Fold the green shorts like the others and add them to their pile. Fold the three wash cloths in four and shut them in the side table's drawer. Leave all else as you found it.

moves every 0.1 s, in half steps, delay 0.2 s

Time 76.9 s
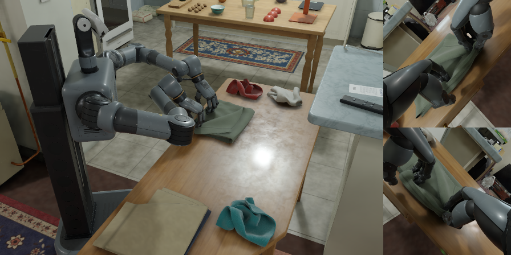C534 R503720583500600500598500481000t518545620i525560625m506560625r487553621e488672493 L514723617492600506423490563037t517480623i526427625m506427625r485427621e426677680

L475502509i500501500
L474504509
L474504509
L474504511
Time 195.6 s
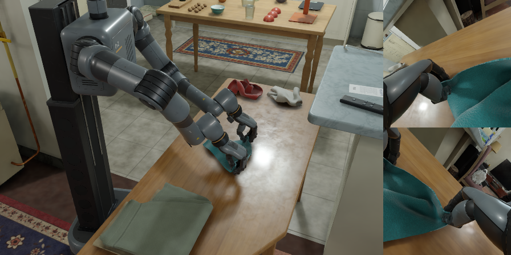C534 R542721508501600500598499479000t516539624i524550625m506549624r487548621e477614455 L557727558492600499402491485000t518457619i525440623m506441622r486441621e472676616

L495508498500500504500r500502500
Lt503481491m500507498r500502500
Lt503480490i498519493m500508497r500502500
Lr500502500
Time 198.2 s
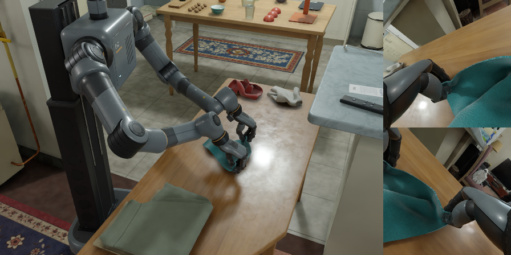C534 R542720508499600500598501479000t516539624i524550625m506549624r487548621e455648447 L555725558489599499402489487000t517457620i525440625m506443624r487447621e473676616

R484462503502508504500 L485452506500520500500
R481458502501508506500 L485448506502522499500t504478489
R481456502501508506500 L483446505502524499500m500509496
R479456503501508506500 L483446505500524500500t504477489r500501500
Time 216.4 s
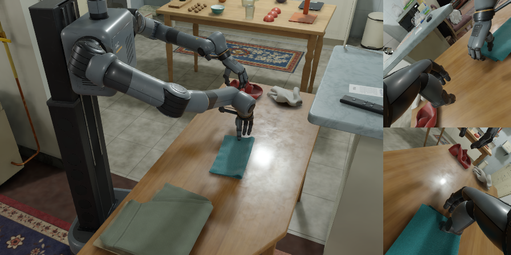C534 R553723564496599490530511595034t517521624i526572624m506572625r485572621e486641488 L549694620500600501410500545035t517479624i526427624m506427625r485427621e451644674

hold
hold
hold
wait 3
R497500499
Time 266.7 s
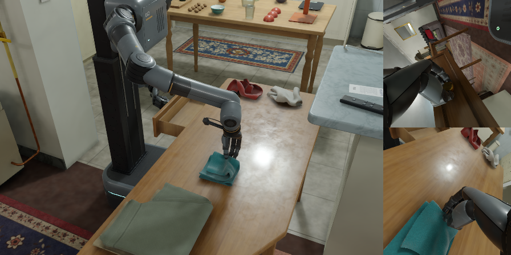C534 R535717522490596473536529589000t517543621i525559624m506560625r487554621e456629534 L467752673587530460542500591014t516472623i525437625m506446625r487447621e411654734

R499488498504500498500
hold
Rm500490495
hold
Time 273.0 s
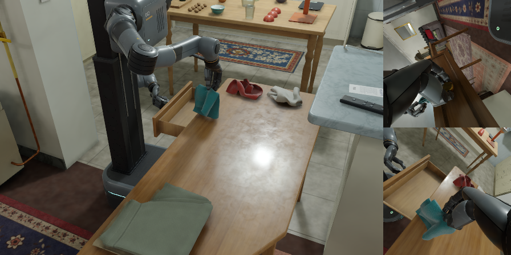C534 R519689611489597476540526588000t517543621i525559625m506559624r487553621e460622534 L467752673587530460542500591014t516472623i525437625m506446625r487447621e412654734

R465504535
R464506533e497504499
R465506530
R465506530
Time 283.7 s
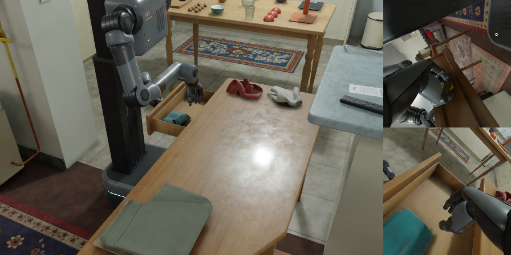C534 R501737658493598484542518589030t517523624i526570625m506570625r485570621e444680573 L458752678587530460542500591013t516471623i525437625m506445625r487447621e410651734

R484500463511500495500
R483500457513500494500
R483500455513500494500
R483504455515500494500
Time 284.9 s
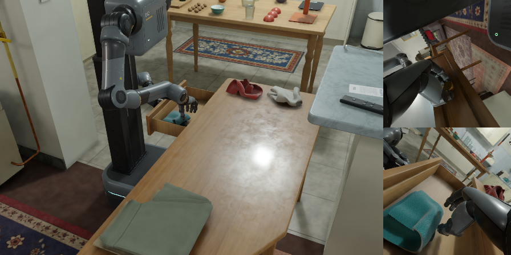C534 R493745638504599510542489590048t517514624i527579625m506579625r485579621e425669553 L458752678587530460542500591013t516471623i525437625m506445625r487447621e410651734

R500530500
R498518501
hold
hold
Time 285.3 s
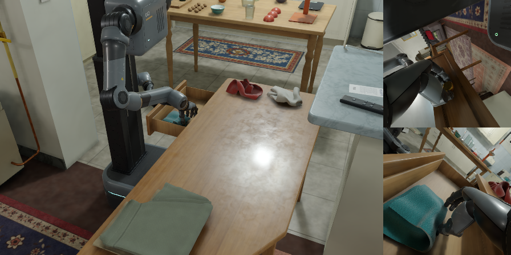C534 R493752638504599509542490590048t517515624i527579625m506579625r485579621e425671555 L458752678587530460542500591013t516471623i525436625m506445625r487447621e410651734

Ri500499500
hold
hold
R501502502
R501504502
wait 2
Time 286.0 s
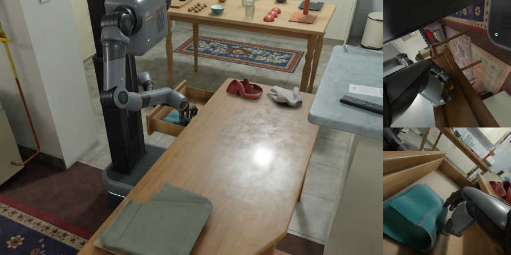C534 R493753638504599509542490590048t517514624i526579625m506579625r485579621e425671555 L458752678587530460542500591013t516471623i525437625m506445625r487447621e410651734

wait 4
R501504502
hold
hold
hold
Rt500500499
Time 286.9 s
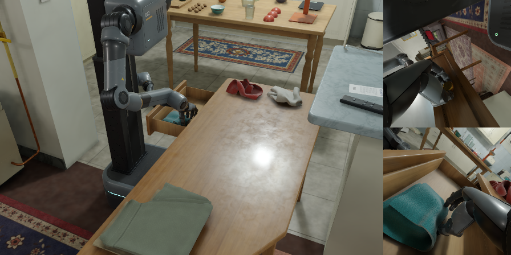C534 R493753638504599509542490590048t517514623i526579625m506579625r485579621e426671555 L458752678587530460542500591013t516471623i525437625m506445625r487447621e410651734

hold
Ri500500501
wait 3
R498504501504500498500t500501501
R497506499509500496500
Rt500498501i500503500m500502500r500502500
Rt500500501i500501499m500499500r500499500
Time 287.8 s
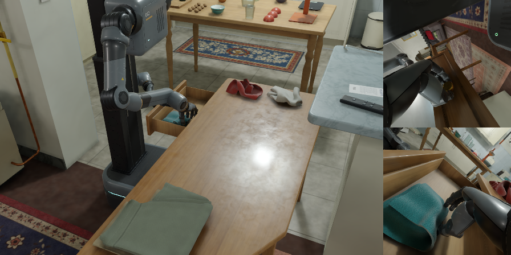C534 R493753638505599511542488590048t517514623i526579625m506579625r485579621e426671555 L458752678587530460542500591013t516471623i525436625m506445625r487447621e410651734

R500502500t500494500i501505499m500504500r500504500
R502504499498500501500t500497500i500502499m500500499r500500499
Rt500491499i501507499m500506499r499506500
R500502500496500502500t500495500i500502500m500501500r500501500
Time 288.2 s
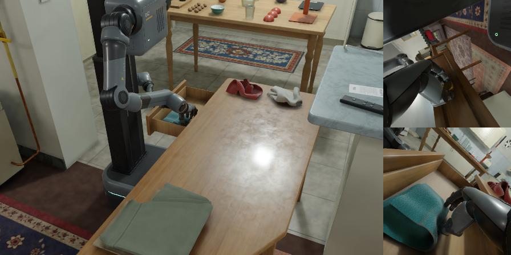C534 R493753638506599514541485590049t517515624i527581625m506580625r484580621e426670554 L458752678587530460542500591013t516471623i525436625m506445625r487447621e410651734

Rt500489499i501508499m500506500r499506500
R500502500t500493499i500503500m500501500r500501500
R502504499498500501500t500489499i501508500m500505500r499506500
Rt500493499i500504500m500501500r500501500
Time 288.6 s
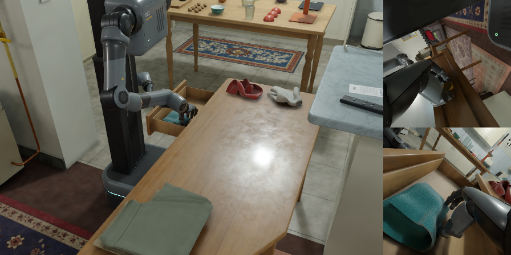C534 R493753638505599512542487590059t517509624i527586624m506584624r484584621e426670554 L458752678587530460542500591013t516471623i525437625m506445625r487447621e410651734

R502502499t500489499i501508500m500507500r499507500
R499502498497500499500t500494500i500500501m500503500r500502500
R499502498t500490500i500503501m500507500r499507500
R500502500498500501500t500495500i500498500m500502500r500502500
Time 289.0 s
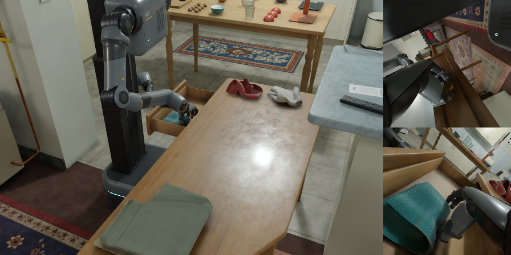C534 R493754637505599511542488590074t517500623i528593624m506588624r484588621e426671554 L458752678587530460542500591013t516471623i525436625m506445625r487447621e410651734

Rt500492499i500503500m500507500r499507500
Rt500497499i500501500m500503500r500503500
R502504499t499494499i501505500m500506500r499506500
R502502499500500500500t499497499
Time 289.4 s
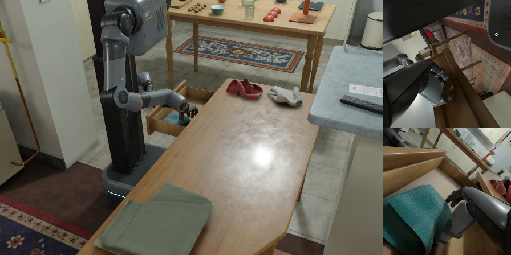C534 R493754637504599509542490590085t517492623i528594625m506594624r483594621e426671555 L458752678587530460542500591013t516471623i525437625m506445625r487447621e410651734

R500502500t499498500
Rt500501500i500501500
Rt500503501
Rt500503501
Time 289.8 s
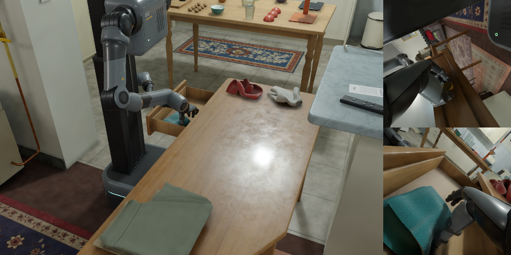C534 R494754637504600509542490590095t516488622i528599625m506599625r483600621e426671555 L458752678587530460542500591013t516471623i525437625m506445625r487447621e410651734

R500502500500500500500t500504501
Rt500505501
R501500502500500500500t501505501i500499500m500499500
R503496501t501506501i500498500r500495500
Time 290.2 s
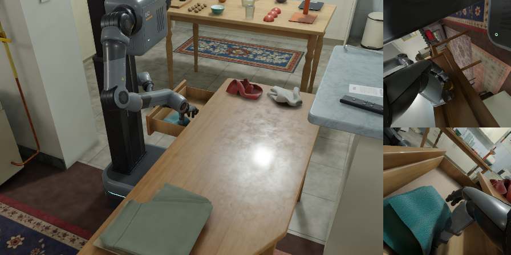C534 R493754636504600509542491590094t516489622i528600625m506600624r483600621e426671554 L458752678587530460542500591013t516471623i525437625m506445625r487447621e410651734

R505488502t500511502i500495501m500497500r501493500
R508478503t500505500i500497500r500498500
R509470505498500501500t500506500i500495500m500494500r500497500
R508464509495500502500i499492499m500495500r500496500
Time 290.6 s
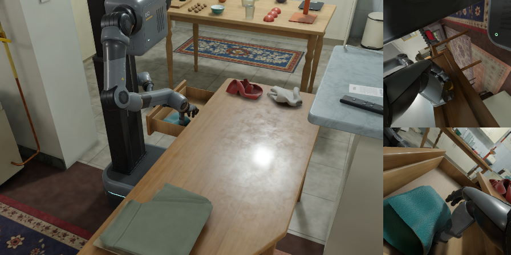C534 R494752636504600508542491590083t517498624i528597625m506598624r483595621e426670554 L458752678587530460542500591013t516471623i525437625m506445625r487447621e410651734

R508460514491500504500t500505500i500496500m500494500
R510458522487500506500t500509500i499493500m500491500r501492500
R510460528487500506500t500511500i499494500m500489500r500495500
R511464535487498506500t500511500i499488500m500488500r501491500
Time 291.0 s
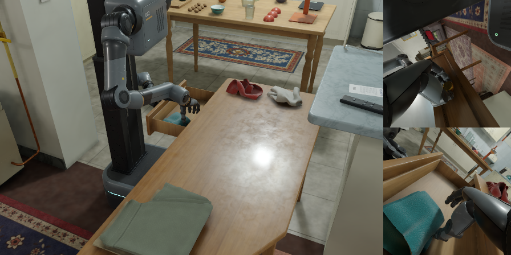C534 R496744638502600504542496591072t517502624i527590625m506591624r483591621e428671555 L458752678587530460542500591013t516471623i525437625m506445625r487447621e410651734

R509468535489498505500t500505500i500497500m500499500
R507474532491500504500t501513499i499492500m500497500r501492500
R506480528493500503500t500502500i500497500m500496500r500497500
R504488520t500503500i500495500m500495500r500495500
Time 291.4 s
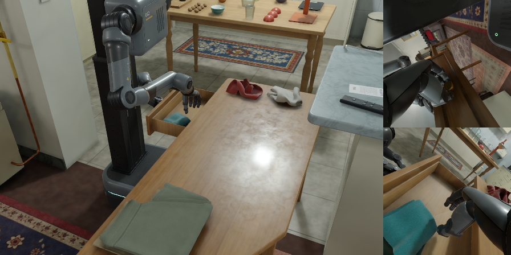C534 R498736645498600495542505591052t517513624i527581625m506582625r484582621e434674559 L458752678587530460542500591013t516471623i525437625m506445625r487447621e409651734

R501496508498500501500t499500500i500497500m500495500r500496500
Rt500510498i500494499m500498499
Rt501522496i499488498m500495499
Rt500498500i500502500m500501500r500501500
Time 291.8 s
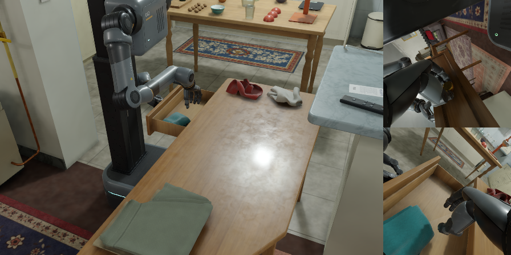C534 R498734648497600492542508590043t517518624i526576625m506577625r485577621e436675561 L458752678587530460542500591013t516471623i525437625m506445625r487447621e409651734

R501502502500502500500t500487502i501509501m500505501r500505500
R500502500500506500500t499482502
R500500500500508500500
R499500498500512500500
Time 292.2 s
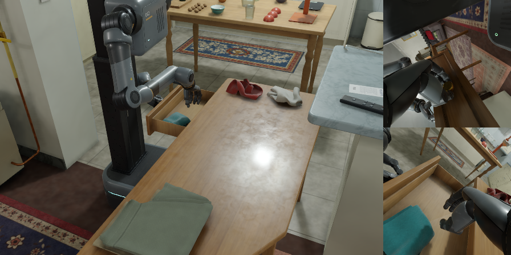C534 R498734648497600492542508590036t517523623i526574625m506576624r485577621e436675561 L458752678587530460542500591013t516471623i525437625m506445625r487447621e410651734

R499500498500514500500
R498502496500516500500
R497502497498518501500
R497500499498518501500
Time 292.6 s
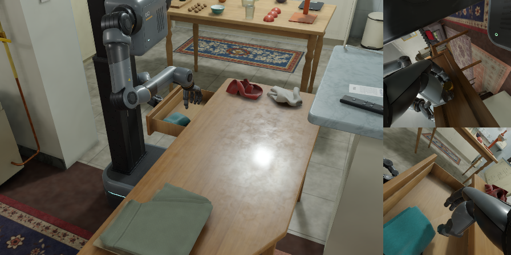C534 R498734647496600493550508586050t517514623i527580625m506580625r484580621e432676562 L458752678587530460542500591013t516471623i525437625m506445625r487447621e410651734

R499500498500518500500
R498502496500518500500
R498500496500516500500
R497500499500516500500
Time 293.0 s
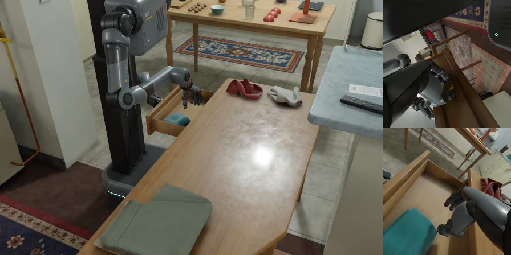C534 R497734646494600493561509579050t517513623i527580625m506580625r484580621e427678565 L458752678587530460542500591013t516471623i525437625m506445625r487447621e410651734

R497500499498518501500 Lt505469488m500510495
R498502496498518501500
R498502496500518500500
R498502496500516500500
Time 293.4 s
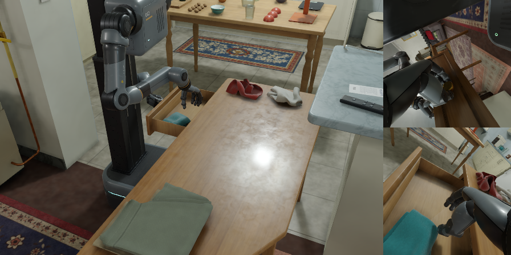C534 R497734645493600494570509570050t517513623i527580625m506580625r484580621e422679567 L458752678587530460542500591013t516471623i525437625m506445625r487447621e409651734

R498500496498516501500
R498500496498518501500
R497502499500518500500
R497502499500518500500
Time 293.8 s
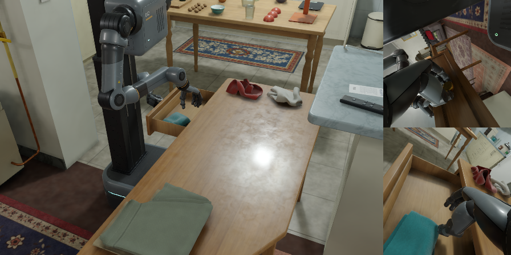C534 R496734644492599494580510559050t517513623i527580625m506580625r484580621e417680571 L458752678587530460542500591013t516471623i525437625m506446625r487447621e409651734

R498500496500518500500
R498500495498516501500
R498500496498516501500
R498502496500518500500
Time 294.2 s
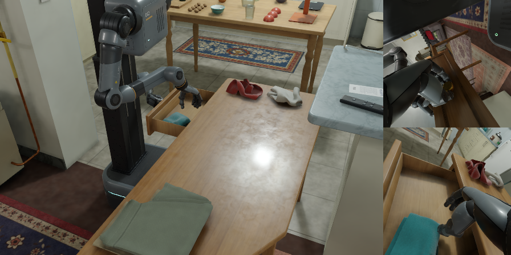C534 R496734644491600496586510549050t517513623i527580625m506580625r484580621e413681574 L458752678587530460542500591013t516471623i525437625m506446625r487447621e409651734

R498502496500518500500
R497502497498516501500
R497500497497516499500
R498500496499518498500
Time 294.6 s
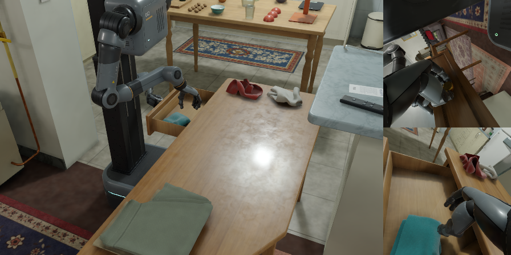C534 R495734642490599497592510538050t517513623i527580625m506580625r484580621e410681578 L458752678587530460542500591013t516471623i525437625m506446625r487447621e409651734

R498500496500518500500
R498502496498518501500
R498502496498518501500
R497500497498516501500
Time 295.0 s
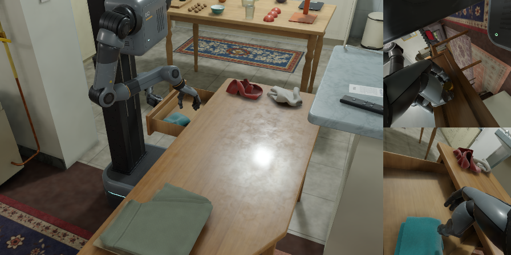C534 R495734641490599498596510526050t517513623i527580625m506580625r484580621e406682581 L458752678587530460542500591013t516471623i525437625m506446625r487447621e409651734

R496500495498516501500
R496502495498518501500
R498502495498518501500
R498502495498518501500
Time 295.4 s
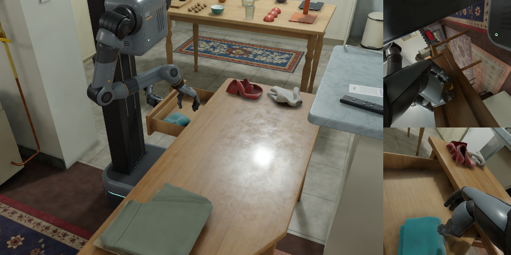C534 R494734640489599498599511513050t517513623i527580625m506580625r484580621e403682585 L458752678587530460542500591013t516471623i525437625m506446625r487447621e409651734

R498502495498516501500
R497502493498516501500
R497502493498518501500
R496502495498518501500
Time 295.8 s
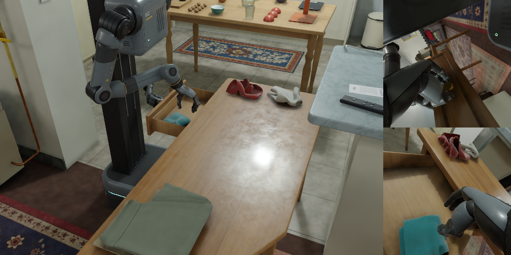C534 R493734639488599498599512500050t517513623i527580625m506580625r484580621e401682589 L458752678587530460542500591013t516471623i525437625m506446625r487447621e409651734

R496504495498516501500
R497504493498516501500
R497502493498518501500
R498502495498518501500
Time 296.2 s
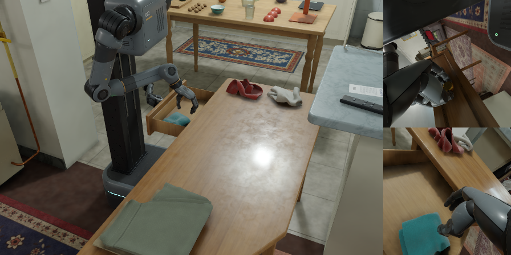C534 R492735637487599499598512485050t517513623i527580625m506580625r484580621e398681594 L458752678587530460542500591013t516471623i525437625m506446625r487447621e409651734

R498504495498518501500e494498507
R498504495498518501500
R496504495498518501500
R496504495498516501500
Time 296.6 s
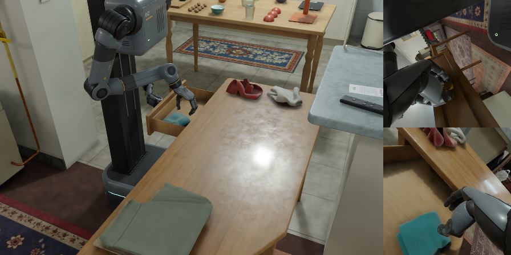C534 R491735635487599500595513472050t517513623i527580625m506580625r484580621e397681597 L458752678587530460542500591013t516471623i525437625m506446625r487447621e410651734

R496506495498516501500
R498506495498518501500
R498506496498518501500
R498504496498516501500
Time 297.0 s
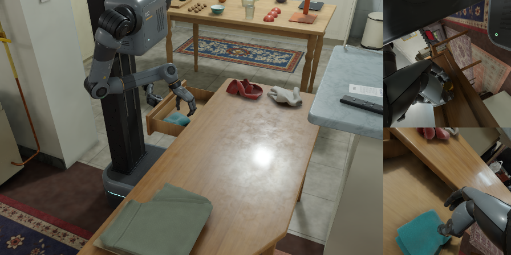C534 R491736634487599500591513461050t517513623i527580625m506580625r484580621e396681600 L458752678587530460542500591013t516471623i525437625m506446625r487447621e410651734

R499506498498516501500
R499506498498518501500
R499506498498518501500e502502510
R500508500498518501500e507504501
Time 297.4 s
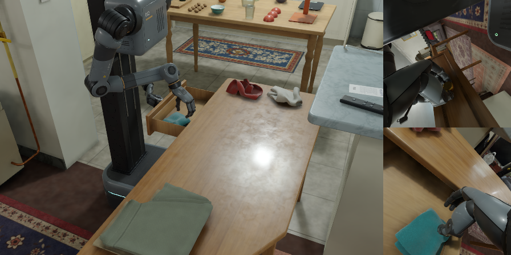C534 R490737633486599501585513448050t517513623i527580625m506580625r484580621e396681605 L458752678587530460542500591013t516471623i525437625m506446625r487447621e410651734

R500512500500514500500e510504493
R500514500500508500500e510504487
R500526500e509504485
R498542501e507504490
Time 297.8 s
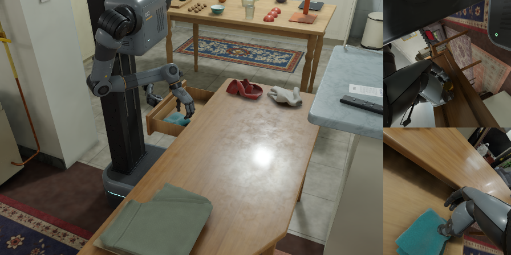C534 R490739633486599503578513439050t517513623i527580625m506580625r484580621e398682605 L458752678587530460542500591013t516471623i525437625m506446625r487447621e409651734

R501550502e508502494
R501550502e508502494
R500544500e507502495
R498534501500502500500e505502496
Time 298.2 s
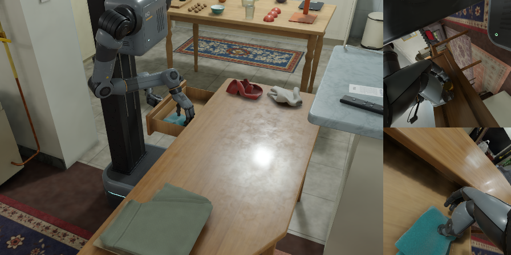C534 R490746633486599502578513438050t517513623i527580625m506580625r484580621e400683603 L458752678587530460542500591013t516471623i525437625m506446625r487447621e409651734

R501520502
R501510502500500500500
hold
hold
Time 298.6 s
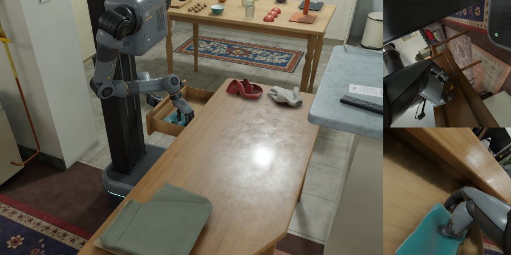C534 R490753633486599503577513438051t516513623i527580625m506580625r484580621e402683603 L458752678587530460542500591013t516471623i525437625m506446625r487447621e410651734

hold
Rt501501501
hold
hold
Rt501502500
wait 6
R500506500502500505500
R500506500506500508500r500497500
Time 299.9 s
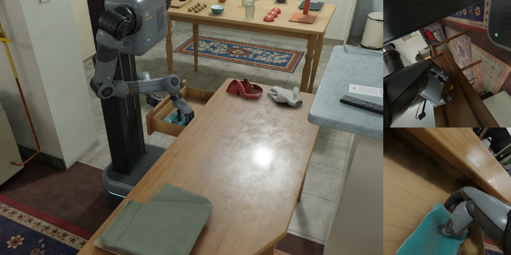C534 R490754633486599503577513438050t517513624i527580625m506580625r484580621e402683603 L458752678587530460542500591013t516471623i525437625m506446625r487447621e410651734

R499504503505500507500t501507499i500496499m500498499r501494500
Rt500503500i500497500m500497500r500497500
R497502503501500502500t500505500i500497500m500498500r500496500
R497502503501500502500t501515498i499493499m500495499r500497500
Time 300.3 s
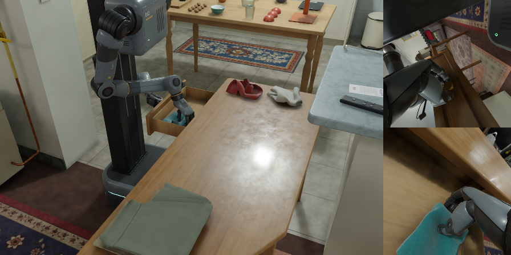C534 R490754633481598506576519438047t517515623i526578624m506579624r485577621e402683604 L458752678587530460542500591013t516471623i525437625m506446625r487447621e410651734

R495502504502500504500t500504500i500496500m500496500r500498500
R495502504502500504500t501509499i500494500r500496500
R496504502502500504500t502520495i499489498m500493499r500495500
R497504503502500504500t503532489i499482495m500490497r500494500
